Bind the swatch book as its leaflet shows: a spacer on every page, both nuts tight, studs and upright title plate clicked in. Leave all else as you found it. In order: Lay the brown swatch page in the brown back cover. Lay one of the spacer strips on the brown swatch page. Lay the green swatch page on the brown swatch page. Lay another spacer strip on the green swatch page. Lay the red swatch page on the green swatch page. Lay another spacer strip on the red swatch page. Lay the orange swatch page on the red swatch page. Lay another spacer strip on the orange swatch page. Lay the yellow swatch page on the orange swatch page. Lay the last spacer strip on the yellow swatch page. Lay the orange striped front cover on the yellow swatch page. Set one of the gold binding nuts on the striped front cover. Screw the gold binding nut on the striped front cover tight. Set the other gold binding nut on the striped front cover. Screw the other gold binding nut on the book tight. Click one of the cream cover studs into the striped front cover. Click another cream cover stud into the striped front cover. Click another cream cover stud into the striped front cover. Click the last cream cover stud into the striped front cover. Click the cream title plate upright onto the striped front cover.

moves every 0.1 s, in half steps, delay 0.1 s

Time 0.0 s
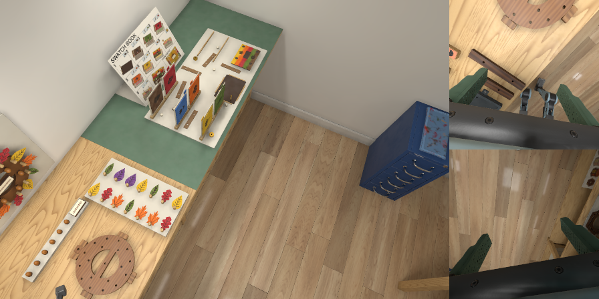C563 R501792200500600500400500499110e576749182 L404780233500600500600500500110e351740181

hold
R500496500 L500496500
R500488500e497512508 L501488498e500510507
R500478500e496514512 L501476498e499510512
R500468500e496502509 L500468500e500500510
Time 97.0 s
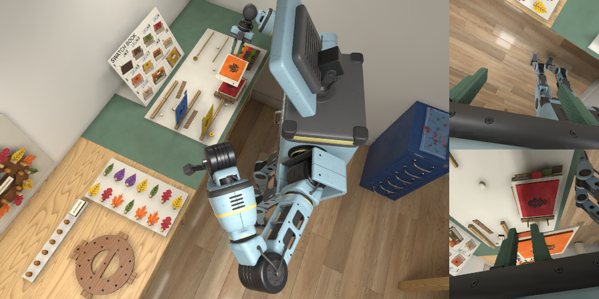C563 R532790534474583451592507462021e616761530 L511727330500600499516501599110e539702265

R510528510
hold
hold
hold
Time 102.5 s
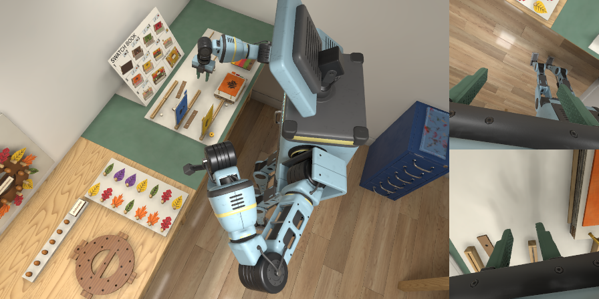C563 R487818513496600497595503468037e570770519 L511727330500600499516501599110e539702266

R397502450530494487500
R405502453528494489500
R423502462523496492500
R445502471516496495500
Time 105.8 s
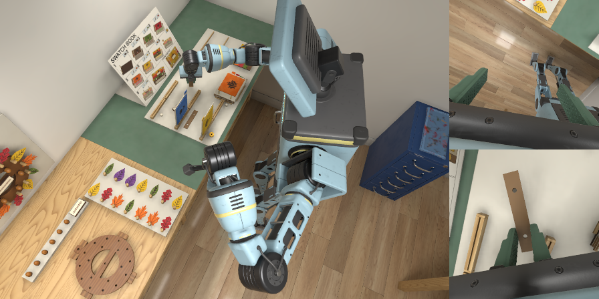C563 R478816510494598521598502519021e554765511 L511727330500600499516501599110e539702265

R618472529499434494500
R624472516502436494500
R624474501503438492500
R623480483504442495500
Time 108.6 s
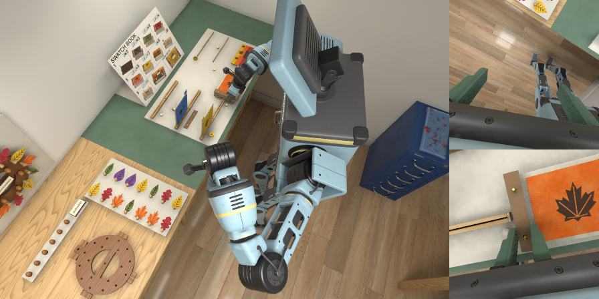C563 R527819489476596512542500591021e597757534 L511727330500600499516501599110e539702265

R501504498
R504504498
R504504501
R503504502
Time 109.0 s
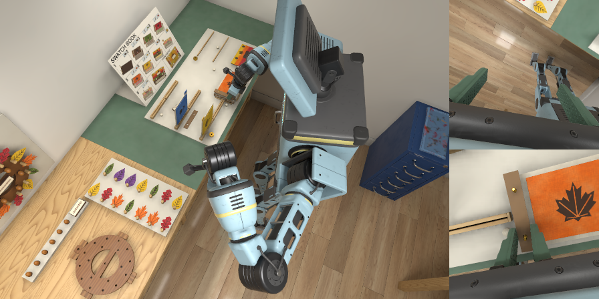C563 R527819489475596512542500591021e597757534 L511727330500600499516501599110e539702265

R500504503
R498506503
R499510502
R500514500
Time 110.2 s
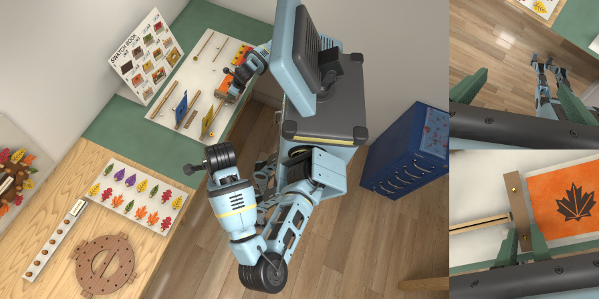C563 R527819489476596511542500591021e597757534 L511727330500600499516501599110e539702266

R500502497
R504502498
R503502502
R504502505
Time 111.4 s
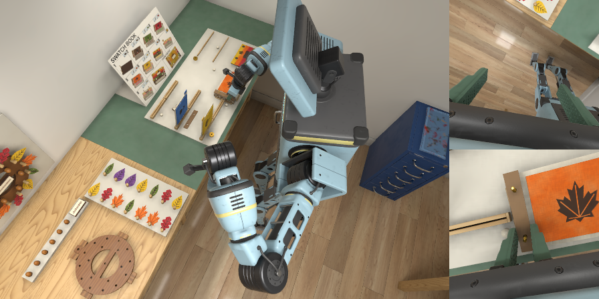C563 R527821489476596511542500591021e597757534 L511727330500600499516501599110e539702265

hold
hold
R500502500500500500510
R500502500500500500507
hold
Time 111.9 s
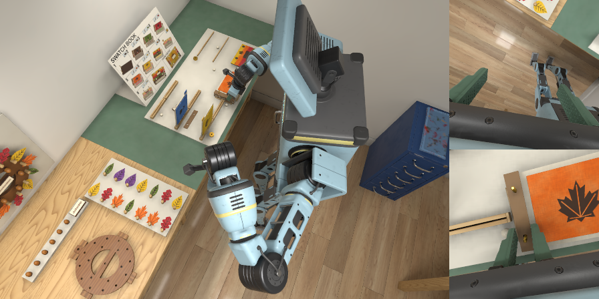C563 R527821489476596512542500591030e597757534 L511727330500600499516501599110e539702265

hold
hold
hold
R498474499500500500512
R496446492502500501500
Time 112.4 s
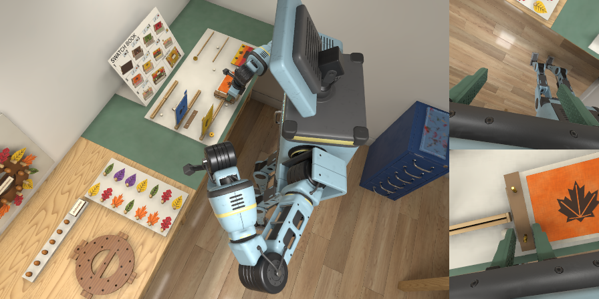C563 R527821489476596512542499591028e597757534 L511727330500600499516501599110e539702265

R485424471502500507500
R475418446504500511500
R467416430506500515500
R464418425508500516500
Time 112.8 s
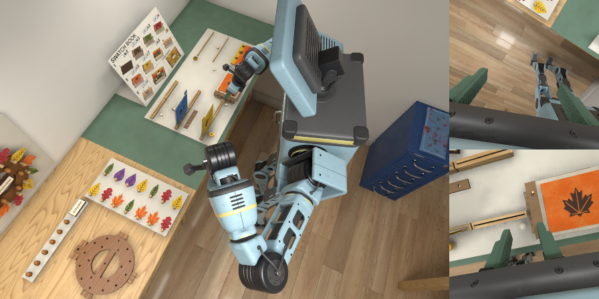C563 R523804481470594514542500591040e591758533 L511727330500600499516501599110e539702266

R462420421508500519500
R462424421509500522500e387512447
R467438427509500522500e389482458
R471456438508500519500e395454470
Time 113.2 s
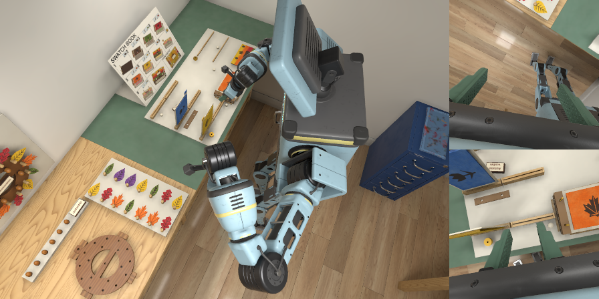C563 R515788465457588520542500591040e571766522 L511727330500600499516501599110e539702266

R475466441506498515500e395430476
R471470433506498515500e385412463
R466474419507500518500e380406437
R463482409508500516500e388412413
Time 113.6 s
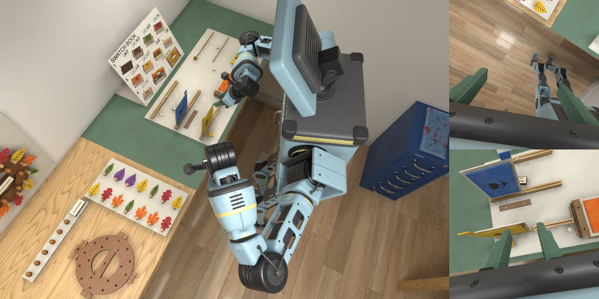C563 R509780451446580525541500591040e547753515 L511727330500600499516501599110e539702266

R462486404508500516500e404424398
R468490413505500514500e431446403
R476494432503498510500e455466423
R484498458502498507500e476482452
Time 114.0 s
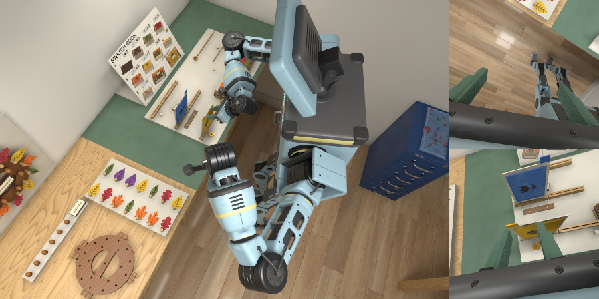C563 R501777430437572529542500591040e524735491 L511727330500600499516501599110e539702266

R492498481
hold
hold
hold
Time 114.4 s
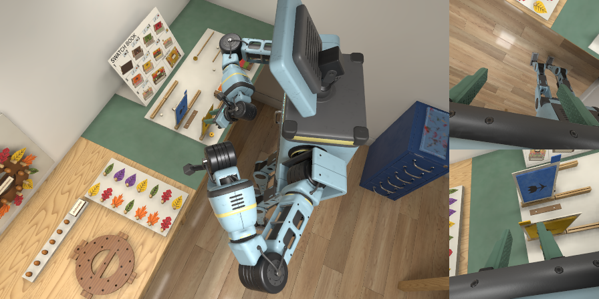C563 R500777428435570529541500591040e523734488 L511727330500600499516501599110e539702265

hold
R497504500504500508500e494488491
R495510504508500519500e487474478
R488514506512500524500e485470474
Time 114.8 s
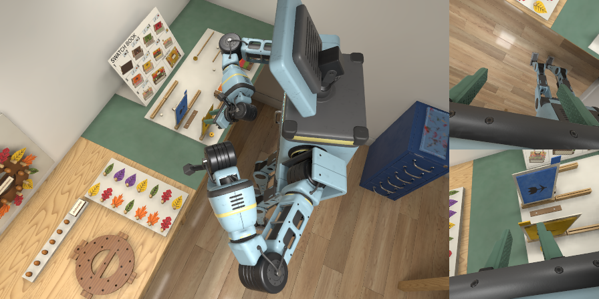C563 R499778428431565531541500591040e522732486 L511727330500600499516501599110e539702265

R484514508510500523500e489474474
R484512508506500515500e492478484
R486514509e496484492
R487514508502500501500e497486498
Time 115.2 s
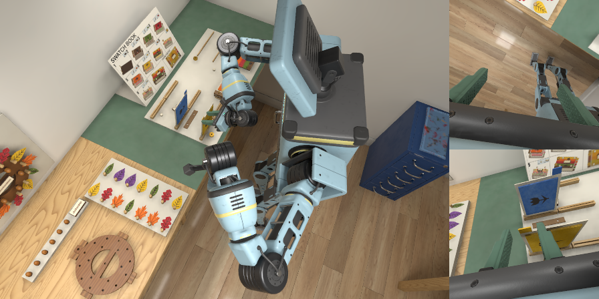C563 R496781430424555535541500591040e520728482 L511727330500600499516501599110e539702265

R485510506e498484499
R490506503e500490500
Re500496500
hold
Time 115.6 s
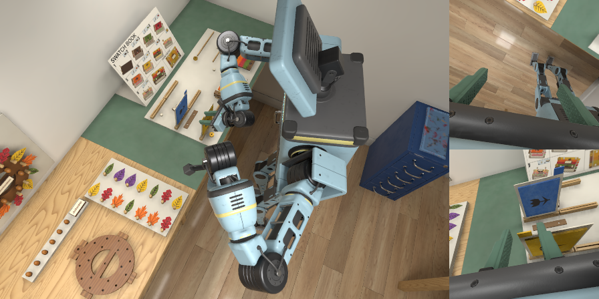C563 R494783431424555535541499591040e520725482 L511727330500600499516501599110e539702265

hold
R500500500500500500460
hold
hold
hold
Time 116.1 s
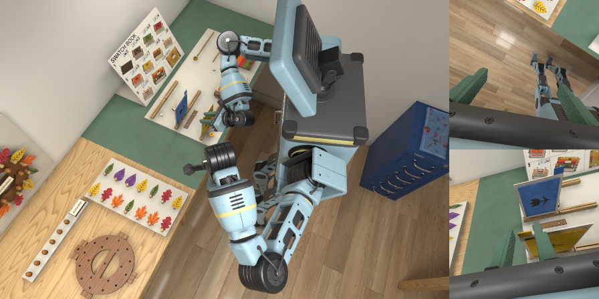C563 R494783431424555535541499591023e520725482 L511727330500600499516501599110e539702265

hold
hold
R500484500e497476498
R500468500e495452494
R500452500e496434492
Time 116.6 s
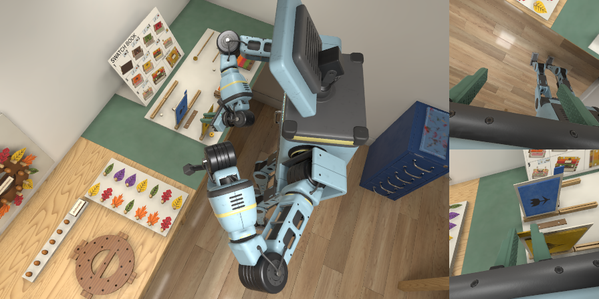C563 R494782431424555535541499591021e520723482 L511727330500600499516501599110e539702265

R502452504498500499500e501432498
R506464525487504498500e513442530
R511482551475508496500e526466575
R518492579462512494500e549486625
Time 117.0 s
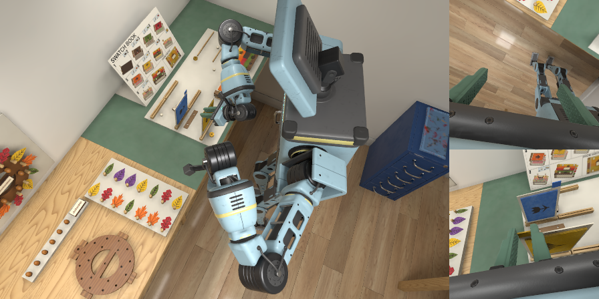C563 R495772433425556533542503591021e520710483 L511727329500600499516501599110e539702265

R523490595452514494500
R524488598452516494500
R522492594453518492500
R514498571462514494500
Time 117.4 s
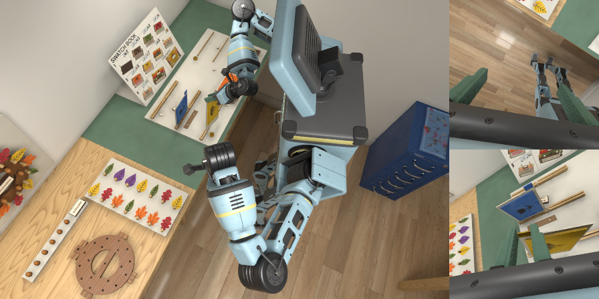C563 R500770454431570518553532579021e543709521 L511727330500600499516501599110e539702265

R506500535
hold
R498500499
hold
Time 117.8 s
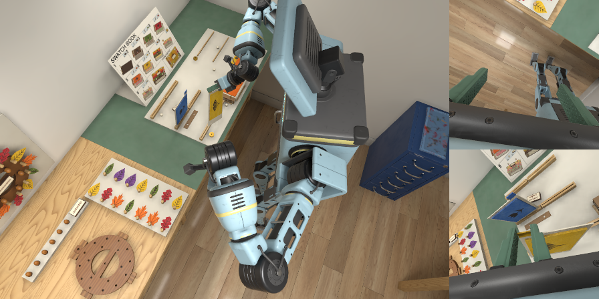C563 R501770461433573512557540572021e550710527 L511727330500600499516501599110e539702265

hold
hold
hold
R490504523488506496500
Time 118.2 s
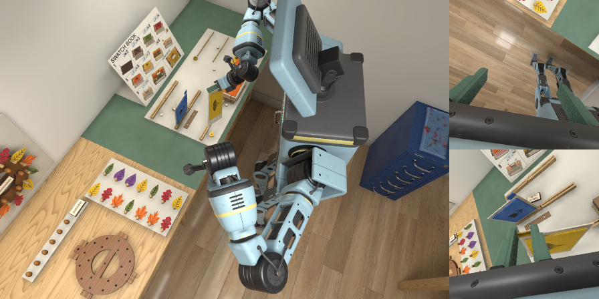C563 R501770461433573513557540572021e550710527 L511727330500600499516501599110e539702265

R485508549478512493500
R485514576466518489500
R488522592458524486500
R503528595452528484500
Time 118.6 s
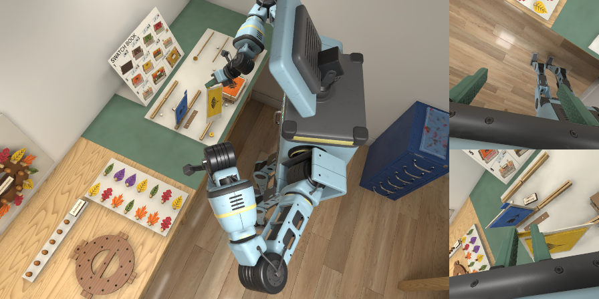C563 R498772472439579504567548557021e570713538 L511727330500600499516501599110e539702265

R520532590450532483500
R531532589452534481500
R540534590453534479500
R547534591452534477500
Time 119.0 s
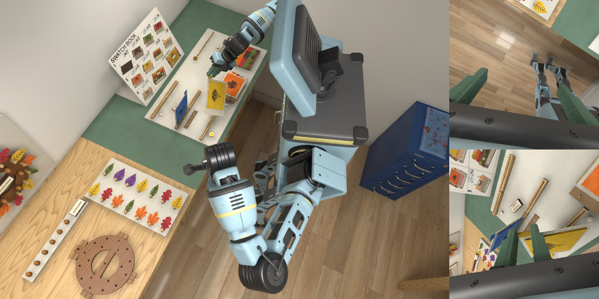C563 R501778490448585490581553525021e589717543 L511727330500600499516501599110e539702265

R553534593455532473500
R554530594458530473500
R556526595460528470500
R556522595463526469500
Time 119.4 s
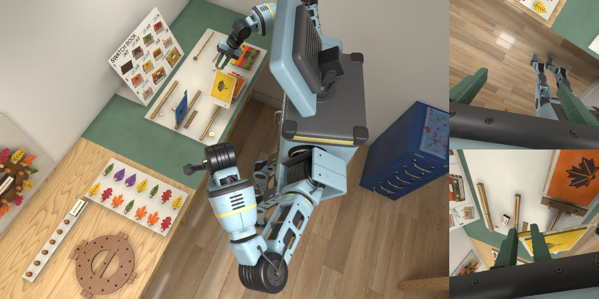C563 R512785510458586472591540488021e608720544 L511727330500600499516501599110e539702265

R554518594465522471500
R552514590467520470500
R549516585469518471500
R533526560480512480500
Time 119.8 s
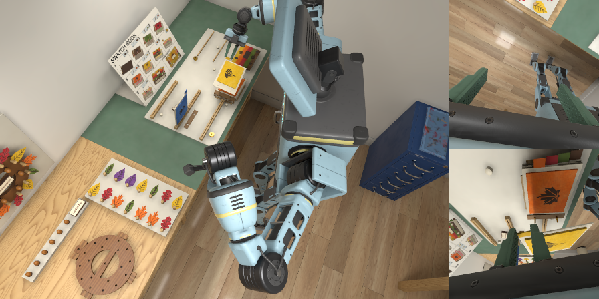C563 R524789530471584455593513464021e613720543 L511727330500600499516501599110e539702265

R517536530490506490500
R506526509
R503510502500500497500
R500500500
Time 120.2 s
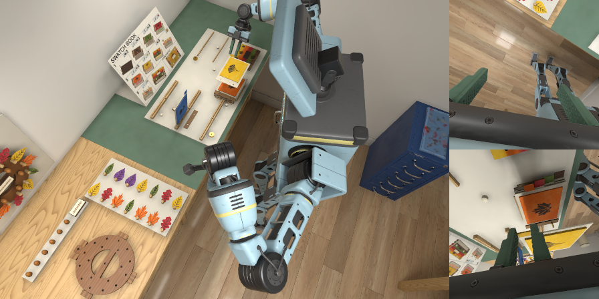C563 R529795539476582447591500458021e609720544 L511727330500600499516501599110e539702265

hold
R498504499499500502500
R496526495498500503500
R496552489495500504500
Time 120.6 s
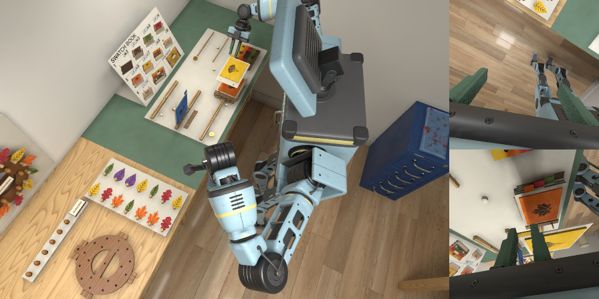C563 R529795539476582447591500459021e609720544 L511727330500600499516501599110e539702265

R497566488495500504500
R496566492495502504500
R498558496
R500544497
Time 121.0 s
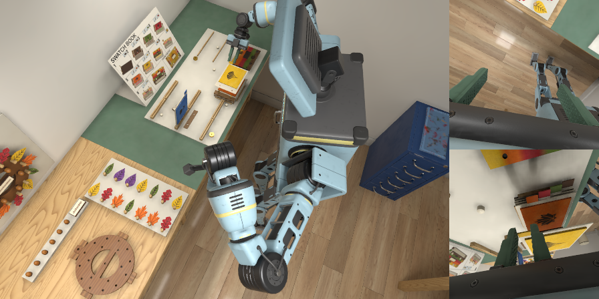C563 R528808537474579445591500458021e603722544 L511727330500600499516501599110e539702265

R501524498
hold
hold
hold
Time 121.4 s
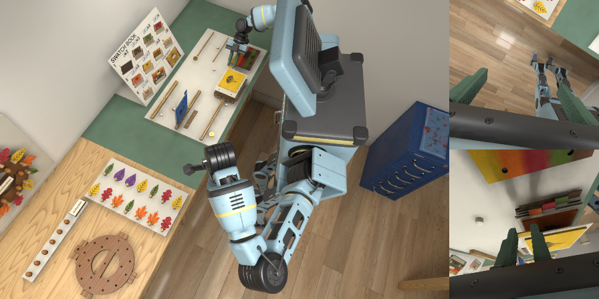C563 R528814536474579445591501458021e599724544 L511727330500600499516501599110e539702265

hold
R499502502500498500500
R500506503
R499508502
R500508500
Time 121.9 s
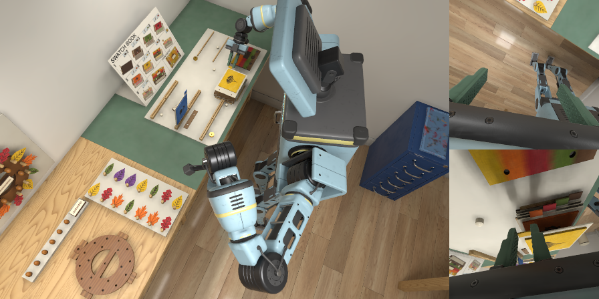C563 R528815537474579444591501459021e599724544 L511727330500600499516501599110e539702265

R500510500503500500500
R502512501504500498500
R500512500504500498500
R500512500504500498500
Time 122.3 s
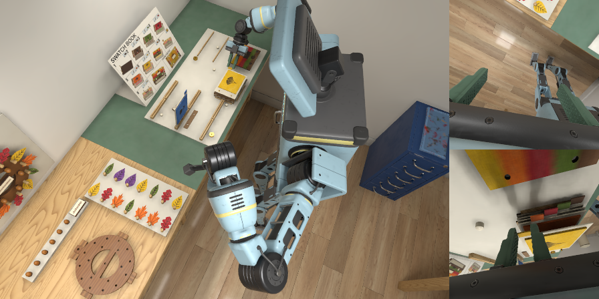C563 R527817537475580446591501458021e598725544 L511727330500600499516501599110e539702265

R498508499
R497504498
R500500497
R504500498
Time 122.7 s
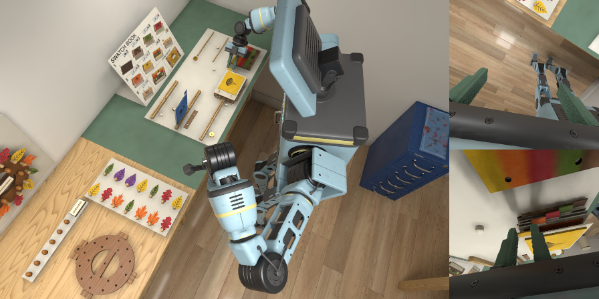C563 R527819537475581447591501459021e597725544 L511727330500600499516501599110e539702265

R506500499
R505500504
R501500506
R495500504
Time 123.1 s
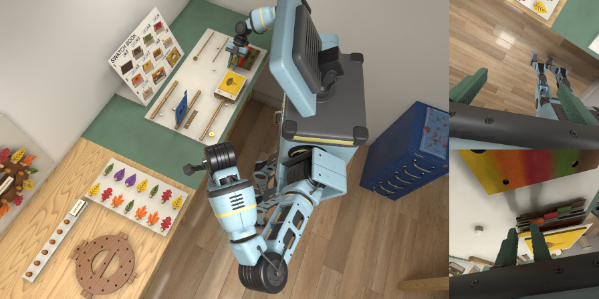C563 R528819537475581447591501458021e598725544 L511727330500600499516501599110e539702265

R493500502
R496502499
R500504497
R503506500
